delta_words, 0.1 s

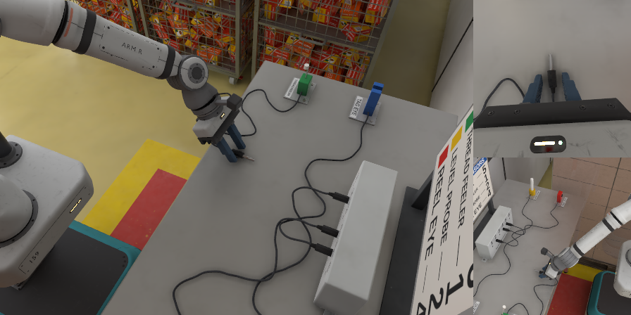R 1 694 548, 45 86 -23, -46 0 -89, 34. Base. Camera 709, 0 80 61, 100 0 0

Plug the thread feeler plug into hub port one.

R left 1 down 1 close 34 B500500500
